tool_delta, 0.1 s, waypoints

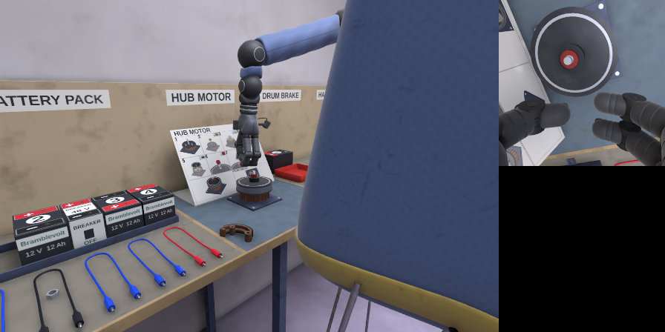R -22 232 923, -10 99 6, 35 9 -93, 22, tips 0 -23 158, 15 21 160, -15 22 160. Base. Camera 386, 0 25 97, 100 2 0

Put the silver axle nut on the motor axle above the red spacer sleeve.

R476516499506496497501t500500500i500500500m500500500 B500501500
